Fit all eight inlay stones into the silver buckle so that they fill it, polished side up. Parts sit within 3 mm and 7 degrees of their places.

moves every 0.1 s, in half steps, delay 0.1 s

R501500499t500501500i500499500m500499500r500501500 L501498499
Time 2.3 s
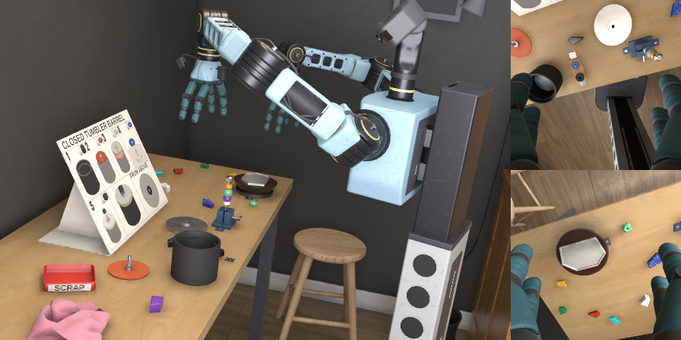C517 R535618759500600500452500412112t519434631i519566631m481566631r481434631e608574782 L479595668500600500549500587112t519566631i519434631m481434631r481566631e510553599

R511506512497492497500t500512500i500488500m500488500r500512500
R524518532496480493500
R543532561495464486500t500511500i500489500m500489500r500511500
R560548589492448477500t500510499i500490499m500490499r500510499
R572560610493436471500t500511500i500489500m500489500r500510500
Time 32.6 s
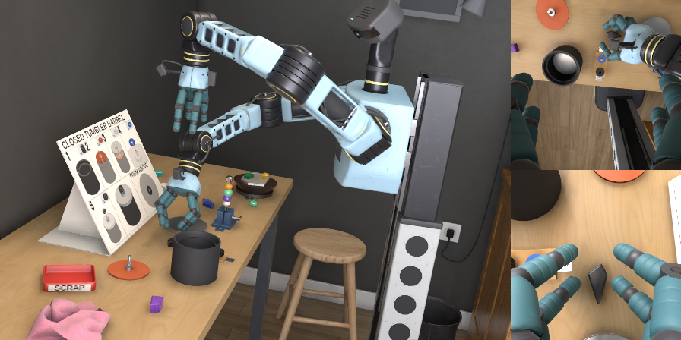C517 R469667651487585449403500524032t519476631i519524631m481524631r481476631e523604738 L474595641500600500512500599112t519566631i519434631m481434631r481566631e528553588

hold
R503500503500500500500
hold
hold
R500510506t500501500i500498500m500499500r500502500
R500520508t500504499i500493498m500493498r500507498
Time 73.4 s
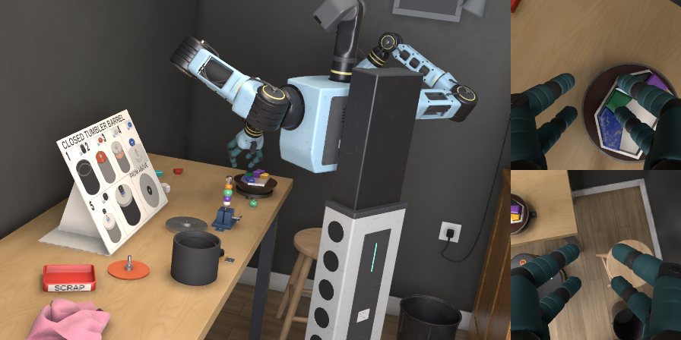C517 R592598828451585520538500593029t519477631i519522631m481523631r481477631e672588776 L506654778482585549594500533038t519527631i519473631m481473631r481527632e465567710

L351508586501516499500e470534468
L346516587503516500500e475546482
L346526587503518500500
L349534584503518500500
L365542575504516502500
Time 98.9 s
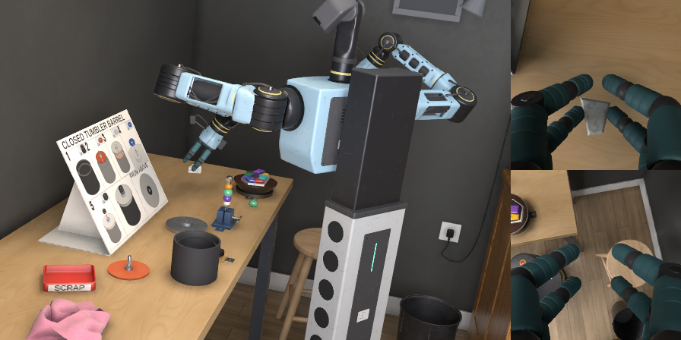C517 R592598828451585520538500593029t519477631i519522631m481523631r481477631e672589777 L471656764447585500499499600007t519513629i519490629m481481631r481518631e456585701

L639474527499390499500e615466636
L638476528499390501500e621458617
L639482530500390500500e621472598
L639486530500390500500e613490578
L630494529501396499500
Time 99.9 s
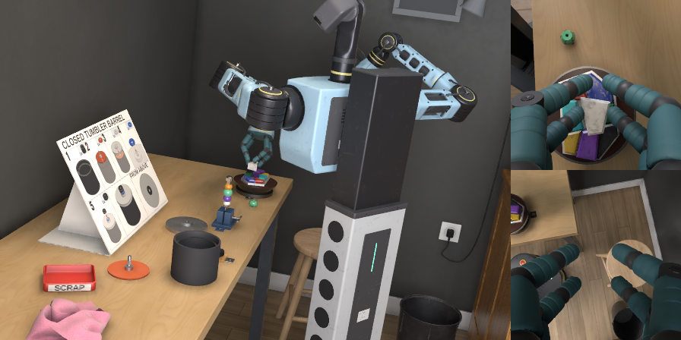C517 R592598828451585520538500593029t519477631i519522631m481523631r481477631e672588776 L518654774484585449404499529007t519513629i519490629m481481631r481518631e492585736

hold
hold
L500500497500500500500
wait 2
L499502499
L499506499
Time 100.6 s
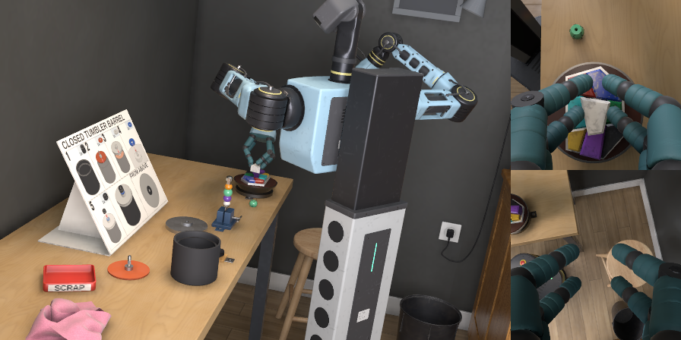C517 R592598828451585520538500593029t519477631i519522631m481523631r481477631e672588776 L520655774487585449403500525007t519513629i519490629m481481631r481518631e493586737

L499514499
L500520497
L500522497
L500522497
L500518497
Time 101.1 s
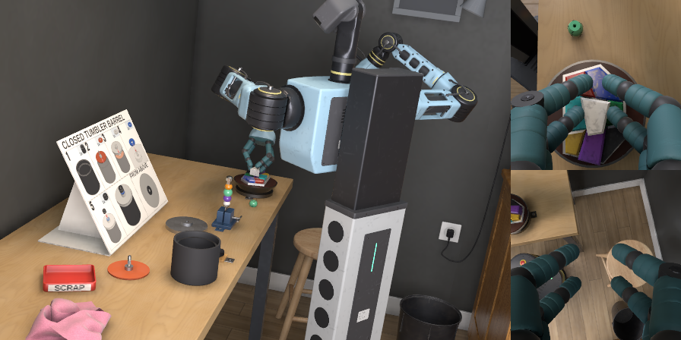C517 R592598828451585520538500593029t519477631i519522631m481523631r481477631e672588776 L519658774487585449403500525007t519513629i519490629m481481631r481518631e493588737

L500512497
hold
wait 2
Lm500509498r500491498
Lt500504501i500495501m500504499r500496499
Lt500509502i500489502m500497500r500503500
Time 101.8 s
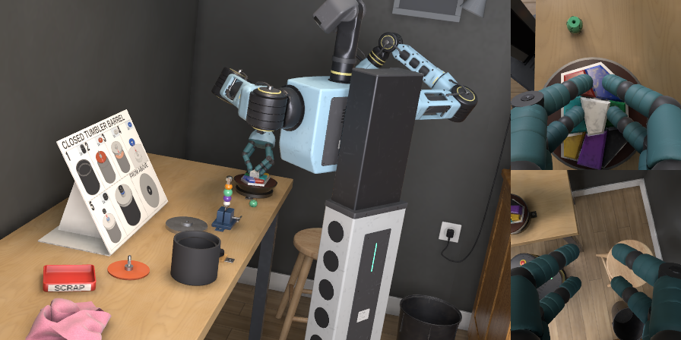C517 R592598828451585520538500593029t519477631i519522631m481523631r481477631e672588776 L519660774487585449403500525008t519513629i519490629m481482631r481519631e494589737

Lt500511502i500486502m500494500r500506500
Lm500493500r500506499
L500500497m500493500
Lm500494500
Lm500495500
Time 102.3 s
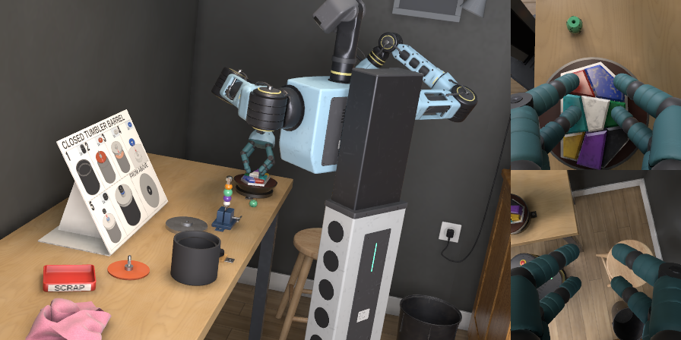C517 R592598828451585520538500593029t519477631i519522631m481523631r481477631e672588776 L519660774487585449403500525031t519524631i519476631m481477631r481525631e494589737

Lm500496500
hold
Lr500499500
Lm500499500
hold
Lm500500501
hold
L499496496m500501501
L499488496m500501500
L499476496
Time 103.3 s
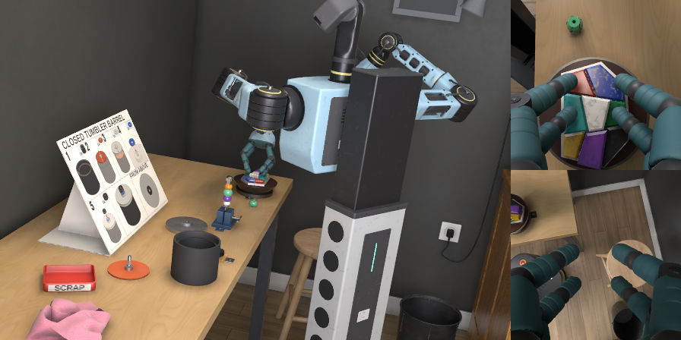C517 R592598828451585520538500593029t519477631i519522631m481523631r481477631e672588776 L519660774487585449403500525033t519524631i519475631m481473631r481525631e494589737

L500460497m500501500
L500440497m500501500
L500416497
L499400499
L500396497
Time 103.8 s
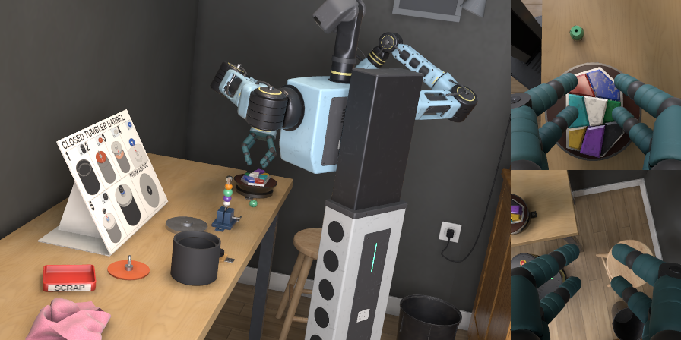C517 R592598828451585520538500593029t519477631i519522631m481523631r481477631e672588776 L519650774487585449403500525033t519524631i519475631m481474631r481525631e492582736

L500406497
L500426497e507454493
L500448497e512458495
L500468497e511470498
L500484497e507486499
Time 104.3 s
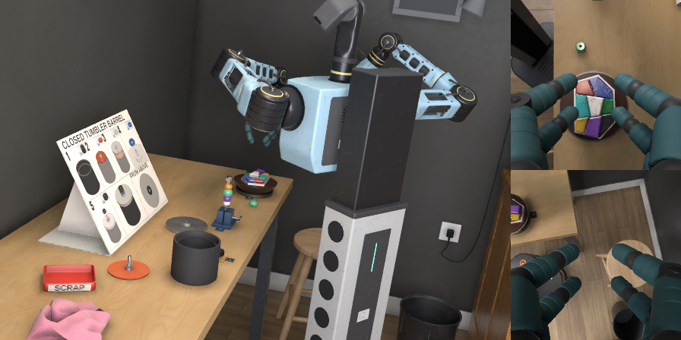C517 R592598828451585520538500593029t519477631i519522631m481523631r481477631e672588776 L519635774486585449403499525033t519524631i519475631m481475631r481525631e492575735

hold
hold
hold
hold
hold
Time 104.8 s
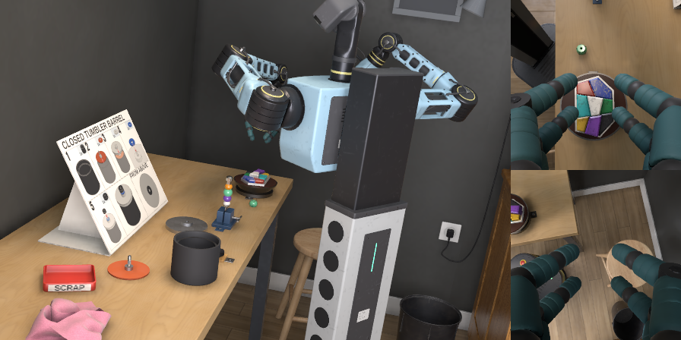C517 R592598828451585520538500593029t519477631i519522631m481523631r481477631e672588776 L519633774487585449403500525033t519524631i519475631m481475631r481525631e493573735

hold
hold
hold
hold
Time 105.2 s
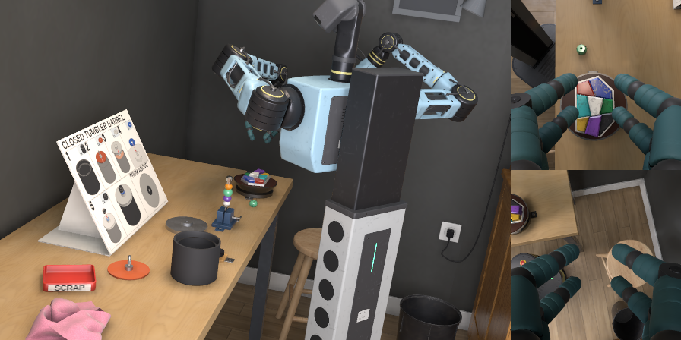C517 R592598828451585520538500593029t519477631i519522631m481523631r481477631e672588776 L519633774487585449403500525033t519524631i519475631m481475631r481525631e493573735

hold
hold
hold
hold
hold
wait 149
done
